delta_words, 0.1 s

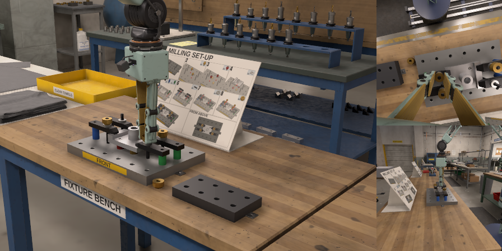R -111 480 1361, 0 100 0, -48 0 88, 29. Camera 1436, 0 32 95, 100 -1 0

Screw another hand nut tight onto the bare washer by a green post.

R near 1 cw 2 close 29
